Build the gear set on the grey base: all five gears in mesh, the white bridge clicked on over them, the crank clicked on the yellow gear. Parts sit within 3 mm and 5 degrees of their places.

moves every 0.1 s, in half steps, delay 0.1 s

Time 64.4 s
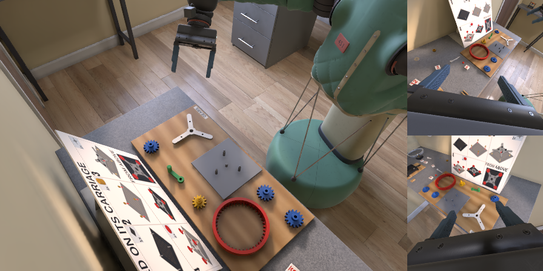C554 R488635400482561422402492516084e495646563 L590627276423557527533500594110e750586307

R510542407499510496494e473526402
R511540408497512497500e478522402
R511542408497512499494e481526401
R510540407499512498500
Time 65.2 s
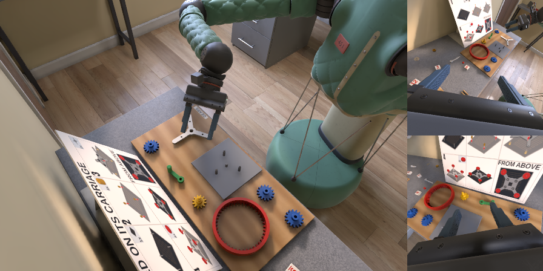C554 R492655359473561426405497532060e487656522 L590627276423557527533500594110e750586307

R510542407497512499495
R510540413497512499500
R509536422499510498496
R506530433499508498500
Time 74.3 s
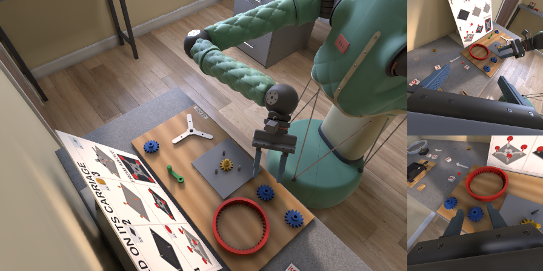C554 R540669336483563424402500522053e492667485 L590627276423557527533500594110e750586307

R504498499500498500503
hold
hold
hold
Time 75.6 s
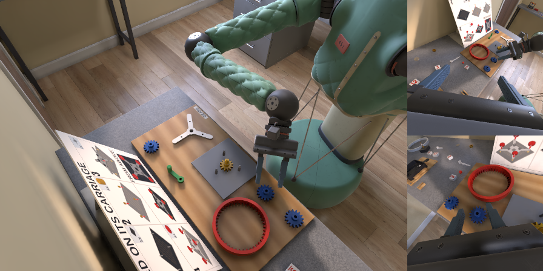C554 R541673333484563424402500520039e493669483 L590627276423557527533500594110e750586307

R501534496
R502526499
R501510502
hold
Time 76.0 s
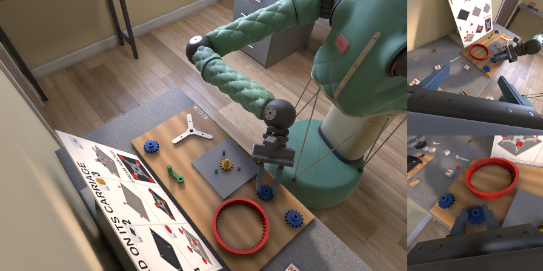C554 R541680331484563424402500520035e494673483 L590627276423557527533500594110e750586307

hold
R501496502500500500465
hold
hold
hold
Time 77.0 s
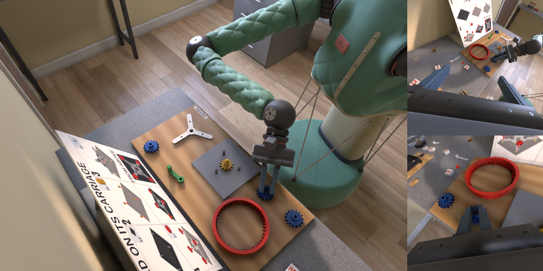C554 R540679332484563424402500520017e494672483 L590627276423557527533500594110e750586307

R485428517500510500500e490458495
R469440535500520500500
R457464549500528500500
R449488556500528500500
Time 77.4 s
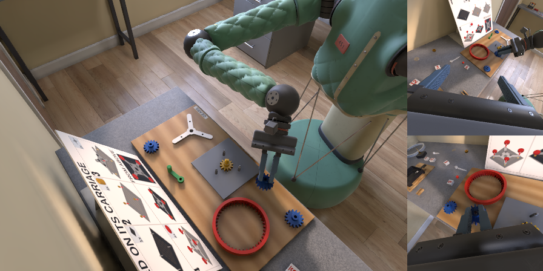C554 R537666335479563425404500528017e492665484 L590627276423557527533500594110e750586307

R449498556500524500500
R456506547500516500500
R465508541500510500500e495504537
R476506531
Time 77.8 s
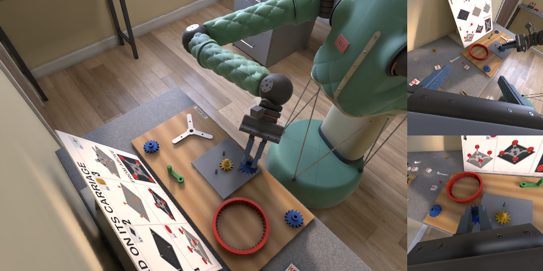C554 R527666346467563430410501544017e490666492 L590627276423557527533500594110e750586307

R486502521
R493500511
hold
hold
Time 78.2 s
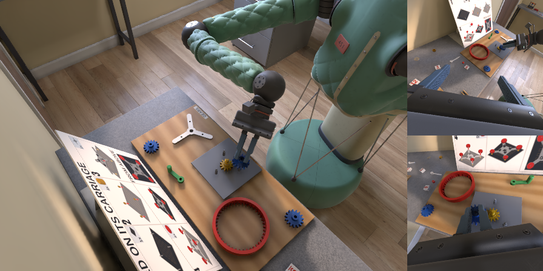C554 R523667350465563431411501545017e490666498 L590627276423557527533500594110e750586307

hold
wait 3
R501510502
R501520502
R501524502499500503500
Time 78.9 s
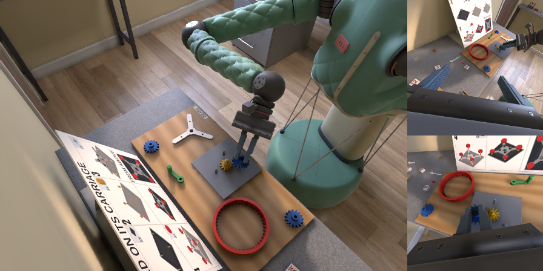C554 R523668350465563431411501545017e490666498 L590627276423557527533500594110e750586307

R501520502
R501516504500500500500
R501514504
R503516501
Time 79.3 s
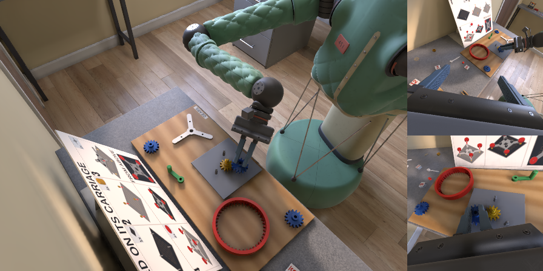C554 R522673350465563430411500545017e491670499 L590627276423557527533500594110e750586307

R501518502
R501516502
R501514502
hold
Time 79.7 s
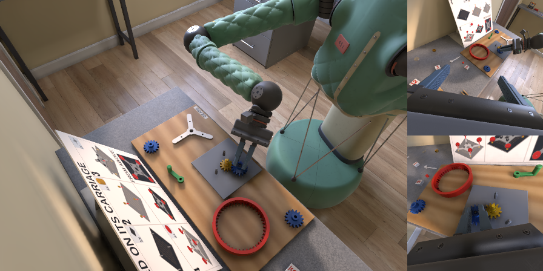C554 R522677350465563431411500545017e491672500 L590627276423557527533500594110e750586307

R501500502
hold
hold
R501496504500500500510
hold
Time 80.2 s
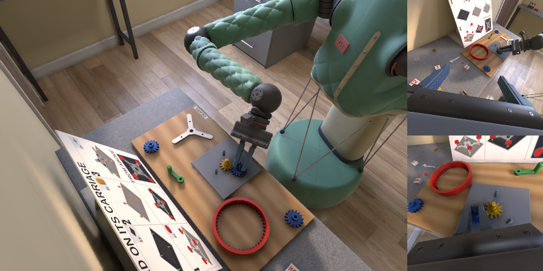C554 R522679350465563431411500545017e491673500 L590627276423557527533500594110e750586307

hold
hold
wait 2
R503476501e497484490
R497454503498500501503e493472492
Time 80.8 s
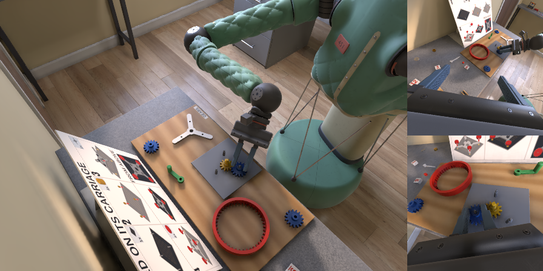C554 R522679350465563431411500545027e491673500 L590627276423557527533500594110e750586307

R475444512498502501500e490470509
R446452523500504500507e489472526
R420468534500504500500e492480547
R405488538500504500505e495492558
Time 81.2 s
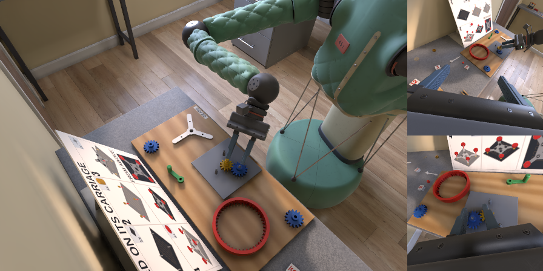C554 R517669352464563431411500546034e489667502 L590627276423557527533500594110e750586307

R399500540500506500500e498496559
R399500540498506501504e499498557
R401500540499506503500e500498552
R399500540501506502505e501498550
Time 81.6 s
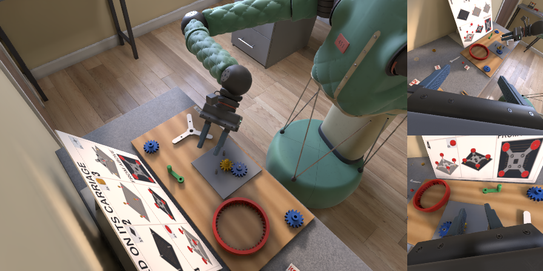C554 R497668360462563432413500549043e488665516 L590627276423557527533500594110e750586307

R401500540500504500500e502494546
R401500540498504501504
R407500538498506501500
R415498535
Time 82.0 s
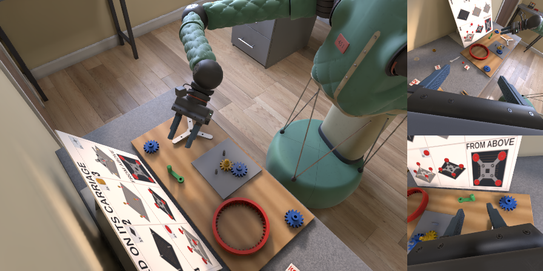C554 R475669367459562433415500552052e489664527 L590627276423557527533500594110e750586307

R430498531500504500500
R441498527501504502503
R459498517
R473498513498502501500
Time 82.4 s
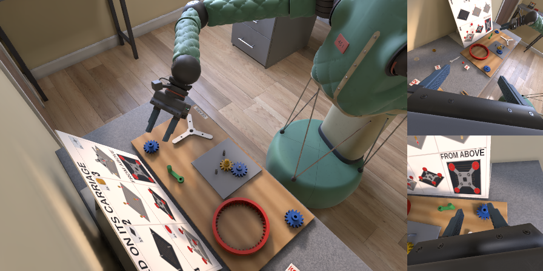C554 R459669374457562435416500555055e489663533 L590627276423557527533500594110e750586307

R486498509
hold
hold
R503496501
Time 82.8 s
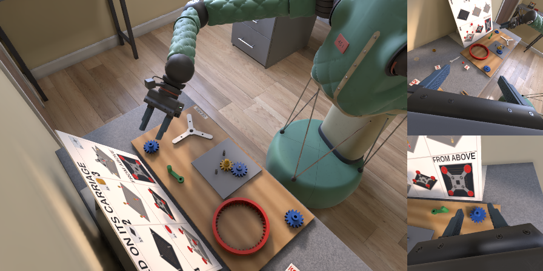C554 R455670375456562435417500556055e490663534 L590627276423557527533500594110e750586307

hold
hold
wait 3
R497510497500500500488e498500488
R493522490500500500480
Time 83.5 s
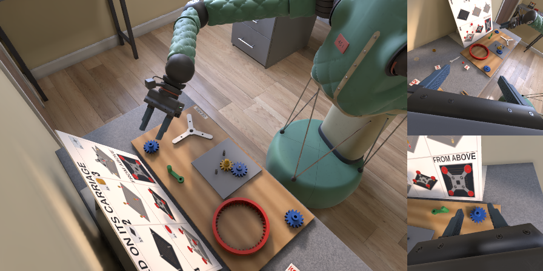C554 R455669375456562435417500556055e490663534 L590627276423557527533500594110e750586307

R492534488
R495540491
R497536497
R500524500
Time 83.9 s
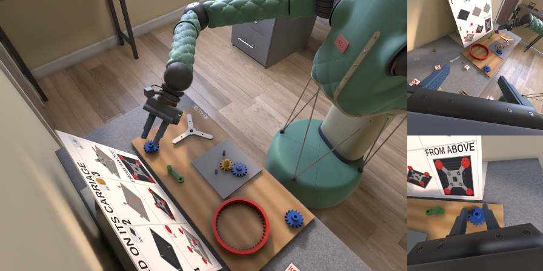C554 R454677373456562435417500556035e490666532 L590627276423557527533500594110e750586307

R501510502
hold
hold
R503496501500500500465
hold
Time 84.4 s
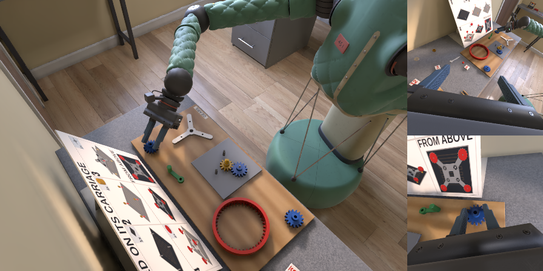C554 R453680372456562435417500556035e491668532 L590627276423557527533500594110e750586307

hold
hold
hold
hold
